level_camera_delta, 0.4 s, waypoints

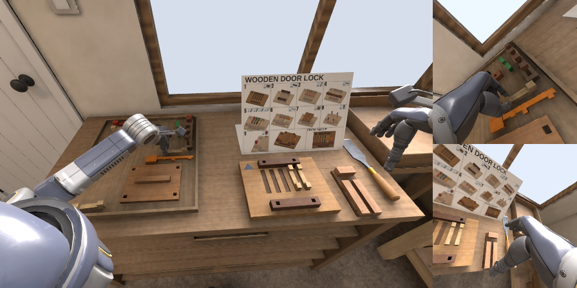R 393 322 306, 0 100 0, 34 0 94, 96, tips 15 -12 123, 21 106 124, 4 106 125, -13 107 122, -28 104 102. L -196 533 502, 0 100 4, 6 4 -100, 4, tips 15 -33 125, 16 -59 127, 6 -44 74, -10 -40 66, -21 -40 59. Base. Head 20 45. Camera 571, 0 71 70, 100 0 0

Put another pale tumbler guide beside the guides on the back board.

R500500500 L500481500500500500496t501491497i502509496m500500496r500500496l501500497 B500500500
